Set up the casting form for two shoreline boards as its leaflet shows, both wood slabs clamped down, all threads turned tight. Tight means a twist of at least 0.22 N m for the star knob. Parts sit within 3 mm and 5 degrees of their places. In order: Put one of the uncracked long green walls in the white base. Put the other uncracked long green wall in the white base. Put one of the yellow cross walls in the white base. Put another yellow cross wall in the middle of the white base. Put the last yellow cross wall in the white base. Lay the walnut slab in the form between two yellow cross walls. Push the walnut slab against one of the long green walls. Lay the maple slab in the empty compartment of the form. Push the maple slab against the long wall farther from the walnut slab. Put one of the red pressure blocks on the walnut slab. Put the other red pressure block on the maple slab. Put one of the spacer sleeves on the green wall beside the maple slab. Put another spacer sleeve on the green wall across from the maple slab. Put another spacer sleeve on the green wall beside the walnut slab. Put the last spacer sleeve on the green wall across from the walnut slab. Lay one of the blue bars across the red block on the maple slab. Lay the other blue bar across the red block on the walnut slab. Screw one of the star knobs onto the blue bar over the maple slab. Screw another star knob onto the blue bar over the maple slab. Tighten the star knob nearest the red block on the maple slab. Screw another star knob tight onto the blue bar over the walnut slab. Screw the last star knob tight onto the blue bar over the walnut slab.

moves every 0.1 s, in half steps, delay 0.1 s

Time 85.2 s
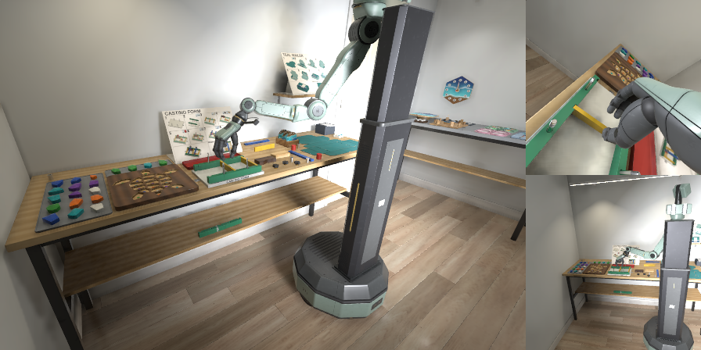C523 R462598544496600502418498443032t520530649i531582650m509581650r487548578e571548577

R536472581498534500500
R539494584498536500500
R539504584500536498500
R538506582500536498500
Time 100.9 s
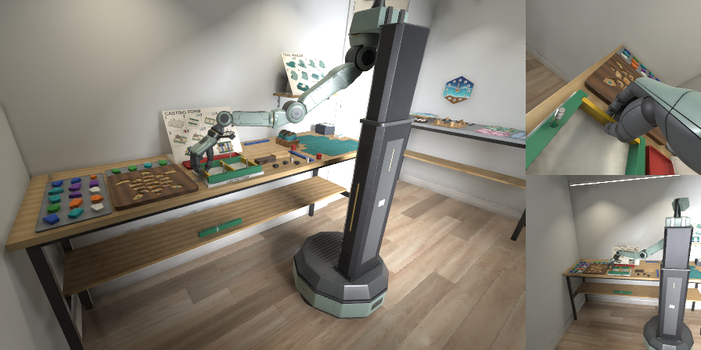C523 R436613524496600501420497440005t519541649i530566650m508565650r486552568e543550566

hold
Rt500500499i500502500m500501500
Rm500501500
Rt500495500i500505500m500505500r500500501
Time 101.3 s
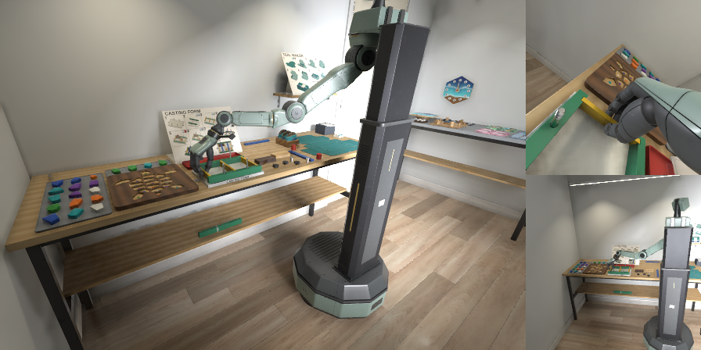C523 R436613524496600501420497440008t519539649i530567650m508566650r486552568e543550566

R500496502t500491500i500509500m500514499r500498505
R503478504t500489500i500512500m500515499r500499506
R507460507500504500500t500490500i500513500m500514500r500499506
R519456515500512500500t500490500i500512500m500511500r501499506
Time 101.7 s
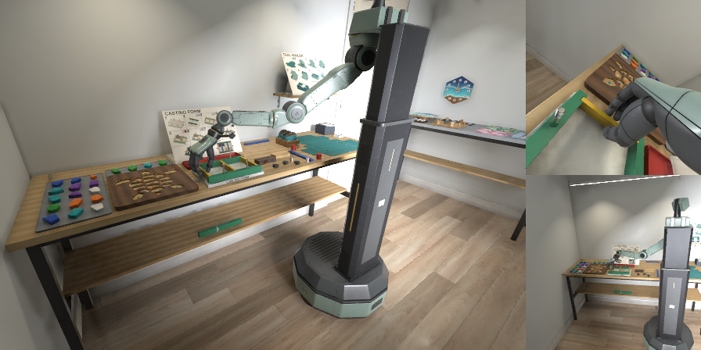C523 R436610524495600501420497440030t519530648i530578650m508580649r486551573e544552566

R531458522500518498500t501490500i500512500m500510500r501498505
R536462530500522498500t501489500i500511500m500511500r501498504
R542470537500528500500t500490500i500510500m500510500
R551482543500532500500t500494500
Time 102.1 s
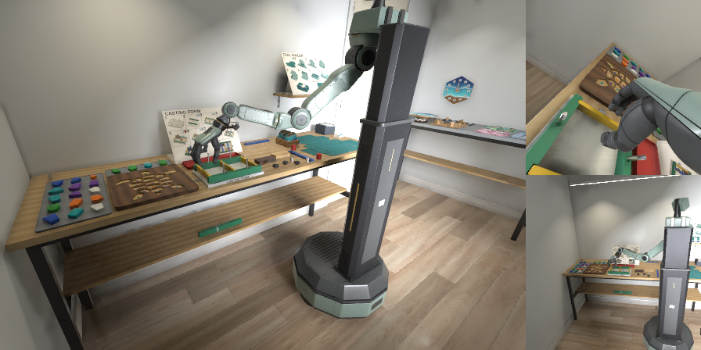C523 R442602529496600501413497451053t520519648i530591650m508591649r487549578e550559568

R556488546500534498500t500498500
R556492548500536498500
R556496548500536498500
R556496546502536498500
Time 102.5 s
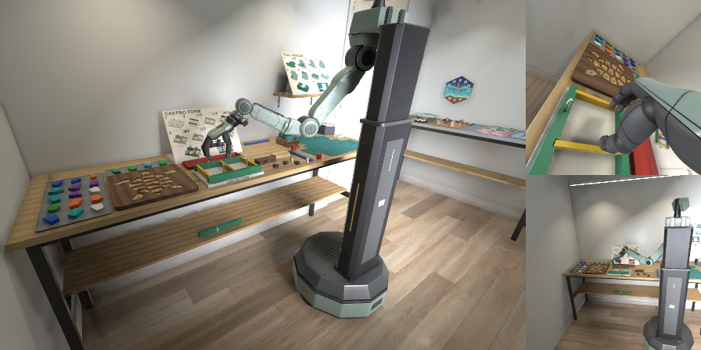C523 R453598539495600501403496475065t519514648i530597650m508598649r487548579e563570571

R556496546502536498500
R556496546500534498500
R556496546502534500500
R556494546502536500500
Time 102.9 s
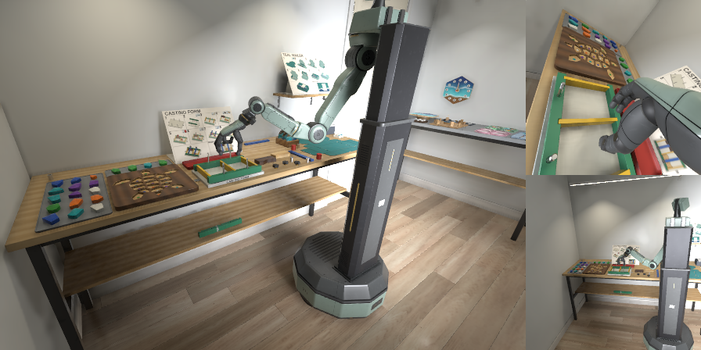C523 R466597550496600501400496502064t519514648i530597650m508598649r487548579e574578573

R556494546500536498500
R556496546500536498500
R556496548502536498500
R556496548502536498500
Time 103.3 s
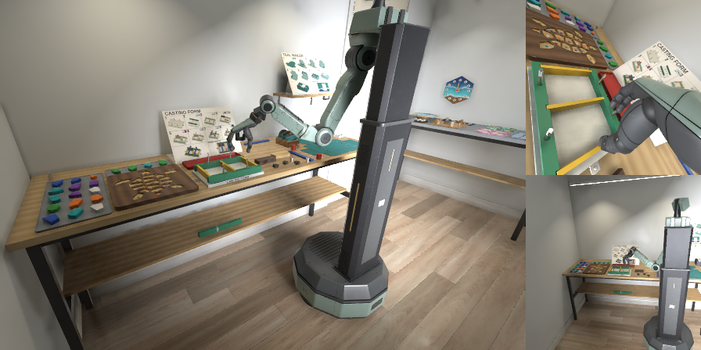C523 R478596560496600502404496529064t519514648i530597650m508598649r487548579e583582575

R556496546502536498500
R556496546502534500500
R554494547500534500500
R554498547500536498500
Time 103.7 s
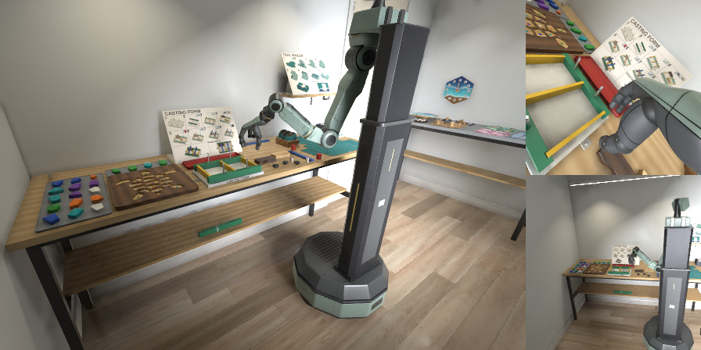C523 R491594571496600503416496554064t519514648i530597650m508598649r487548579e591585576

R554506548502536498500
R554518547502536498500
R549546541502532498500
R539568533502526500500
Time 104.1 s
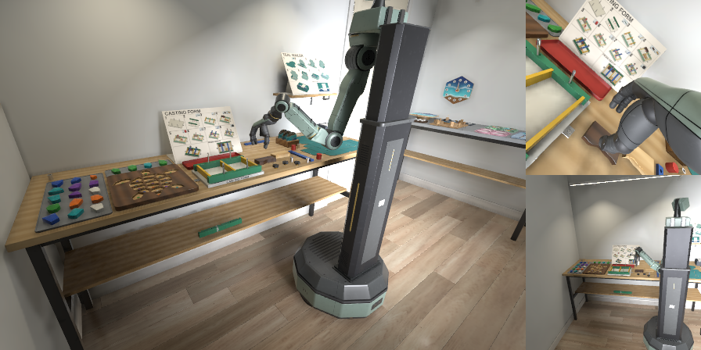C523 R503596581497600503434496575064t519514648i530597650m508598649r487548579e597587579

R524564520500516500500
R510546508
R502526502
R500512500
